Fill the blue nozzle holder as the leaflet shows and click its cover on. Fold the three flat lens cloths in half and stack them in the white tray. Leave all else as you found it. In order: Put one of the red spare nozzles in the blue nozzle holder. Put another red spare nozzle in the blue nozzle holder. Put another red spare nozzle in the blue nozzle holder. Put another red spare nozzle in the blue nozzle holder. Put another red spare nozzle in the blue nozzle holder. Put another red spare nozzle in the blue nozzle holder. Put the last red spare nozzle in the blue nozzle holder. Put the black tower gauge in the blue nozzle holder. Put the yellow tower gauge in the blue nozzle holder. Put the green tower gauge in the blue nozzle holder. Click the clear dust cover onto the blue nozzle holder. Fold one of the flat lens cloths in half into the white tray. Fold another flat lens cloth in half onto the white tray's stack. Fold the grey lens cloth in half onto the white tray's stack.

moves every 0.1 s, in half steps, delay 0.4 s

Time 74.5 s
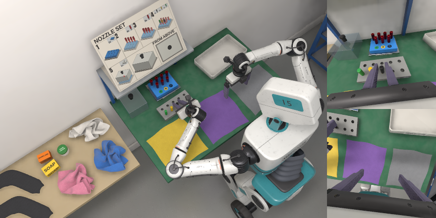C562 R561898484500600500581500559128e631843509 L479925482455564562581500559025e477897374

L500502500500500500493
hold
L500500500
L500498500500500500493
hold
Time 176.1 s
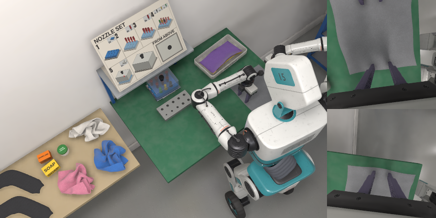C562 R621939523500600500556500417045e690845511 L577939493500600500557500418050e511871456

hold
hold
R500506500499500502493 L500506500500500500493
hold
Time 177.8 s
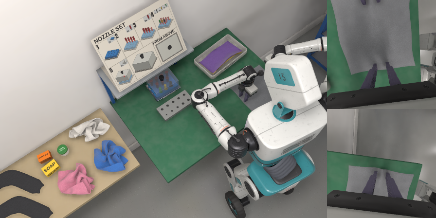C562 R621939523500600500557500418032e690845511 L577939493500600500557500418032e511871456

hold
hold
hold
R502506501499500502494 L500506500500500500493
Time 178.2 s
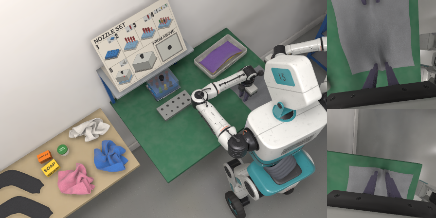C562 R621939523501600501557500418026e690845511 L577939493500600500557500418026e511871456

hold
hold
hold
hold
hold
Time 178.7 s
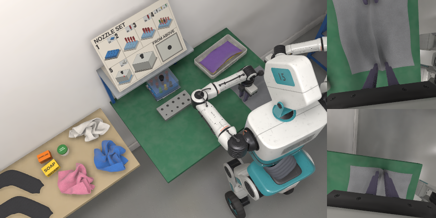C562 R621939523500600500557500418020e690845511 L577939493500600500557500418023e511871456

R500506500500500500493 L497506501500502500494
hold
hold
R502506501500500500504
hold
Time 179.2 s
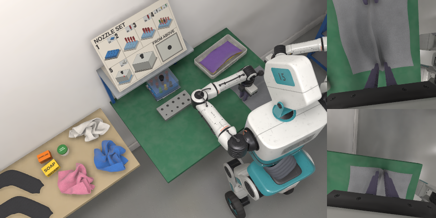C562 R621939523500600500557500418020e690845511 L577939493500600500556500417014e511871456

hold
hold
R500506500500500500494 L498506499499500502494
hold
hold
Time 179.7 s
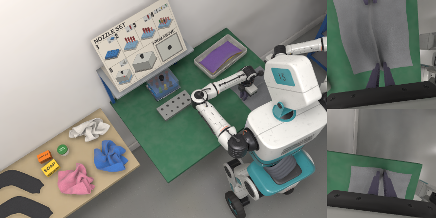C562 R621939523500600500557500418014e690845511 L577939493500600501556500417014e511871456

hold
R501506503
hold
R499506502500500500495 L499506502500500500495
hold
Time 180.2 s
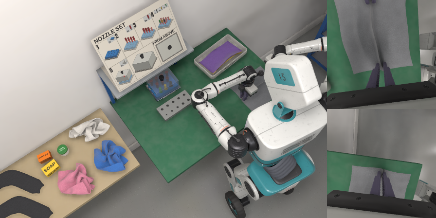C562 R621939523500600501557500418007e690845511 L577939493500600500556500417006e511871456

hold
hold
hold
hold
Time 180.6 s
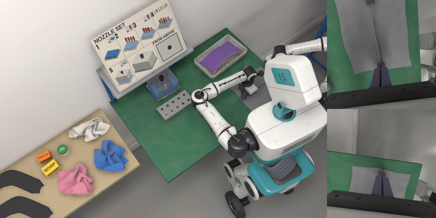C562 R621939523500600501557500418003e690845511 L577939493500600500556500417002e511871456

R500502500 L500502500
R500496500 L500496500
R499486502 L500486500
R500476500 L498476499
R502470501 L498470499
R500468500 L499466502
R500464500 L500466500
R500464500 L500464500
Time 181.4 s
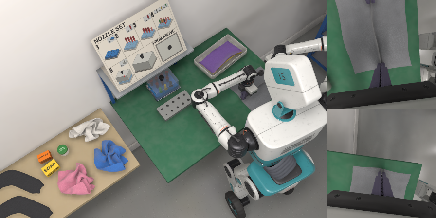C562 R621937523500600501557501418003e691844510 L577937493500600500556500417002e511870456

R500464500e502480492 L500464500
R502466501 L500466500
R500466500 L500466500
R500466500 L500464500
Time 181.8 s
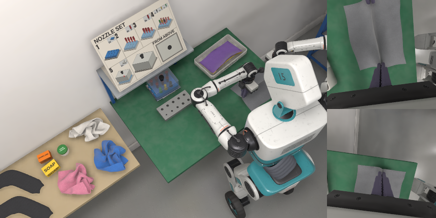C562 R621929523500600501557501418003e692842509 L577929493500600501556500417002e511866457

R500464500 L500464500
R500464500498500499500 L500466500
R500464500 L500466500
R500466500 L500464500e503474499
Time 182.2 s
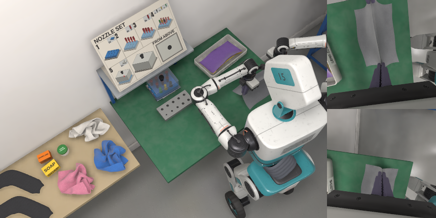C562 R621922523500600501557501418003e693839508 L577922493500600501556500417002e511863457

R500466500 L500464500
R500466500 L500466500
R500470500 L500470500e504480500
R500474500 L498476499e500472496
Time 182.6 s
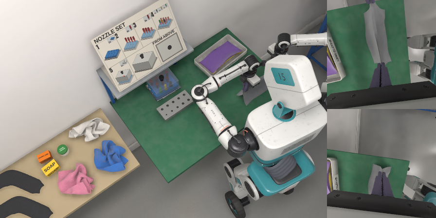C562 R621913523500600500557500418003e693836506 L577914493500600500556500417002e512857457

R500486500 L500486500
R500496500 L500496500
hold
hold
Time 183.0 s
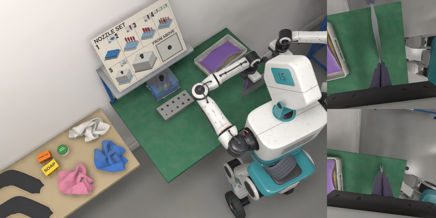C562 R621906523500600500557500418003e694834505 L577906493500600500556500417002e512852456

L497500501
R497498505502500501500 L495498504502498501500
R491494513505500503500 L492494510503498504500
R484490521509498505500 L484488516506498506500
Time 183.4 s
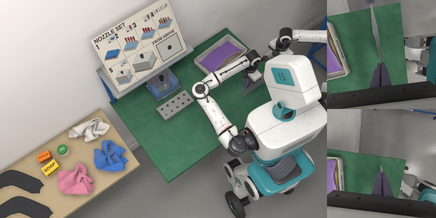C562 R621905523500600500557500418003e693834505 L577905493500600500556500417002e513851456

R477484526510498508500e494490499 L479484522510498508500
R471480532511498509500e491488500 L473482528511498509500
R468478537513498509500e488490500 L470478534515496510500
R464476540515496510500e490492501 L469476535515496510500
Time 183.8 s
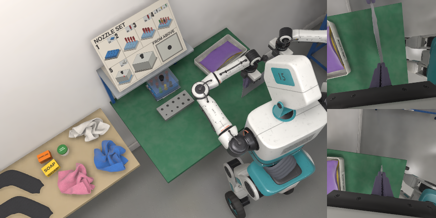C562 R620905524499600501557502418003e693834505 L576905494499600501557502418002e513851456

R463476541517496511500e490494501 L469478535515496510500
R462484543515498510500e486496504 L465484538513498509500
R462490548513498509500e483500506 L463490541513498509500
R460494551511496509500e478502511 L462494548511498509500
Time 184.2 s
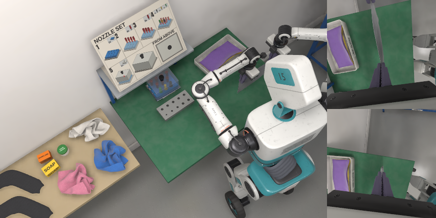C562 R614901531493599509558512419003e691832505 L570901500493599510558512419002e512847455

R458498552511496509500e475502512 L461498549511498509500
R458500552511498509500 L460500548511498509500
R458502552511498509500 L461500547511498509500
R458500552511498509500 L460500549511498509500
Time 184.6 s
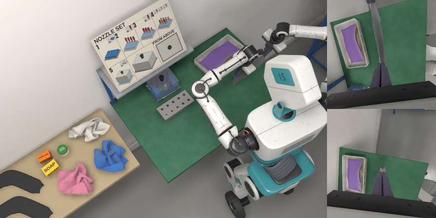C562 R606897541486597519558524422003e688831506 L563897508486597519558524422002e512844454

R459500553511498509500 L461500549511498509500
R458498552511498509500 L461500549510498508500
R458500552511498509500 L461500549510498508500
R458500552511498509500 L460500548511498509500
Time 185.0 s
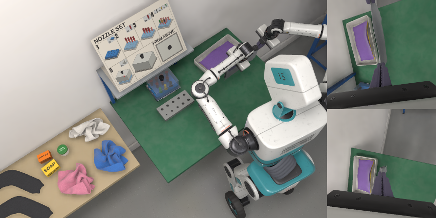C562 R595897554479594527558534426003e679832510 L553897520479594527558534426002e511845454

R459500550510498510500e468506508 L460500549511498509500
R459502550510500510500 L460502548511498509500e505498503
R459502550511500509500 L459502550511500509500
R459502550510500508500 L459500550511500509500
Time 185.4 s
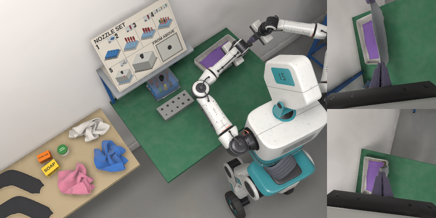C562 R587897564474591533557542430003e674834512 L546897530474591532557541429002e512845455

R459502550510500508500 L459502550510500508500
R460502551510500508500 L460502551510500508500
R460500551511500509500 L460502548510500508500
R459502550511500509500 L460504549511500509500
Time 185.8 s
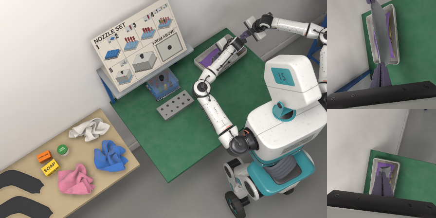C562 R577897576467586540555551434003e664837515 L536897542467586540554551434002e513846456

R461506547510500508500 L460504548510500508500
R467512539508502507500 L469512540508500507500
R476518530506502506500 L477520529506502506500
R485518519505500503500 L485520519505502503500
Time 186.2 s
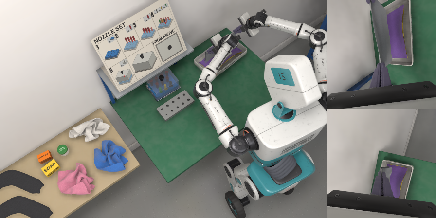C562 R569897586463582544552557437003e658840516 L528897552463582544552557437002e515848457

R491516511504500502500 L491516511504500502500
L495510504
R500504500
hold
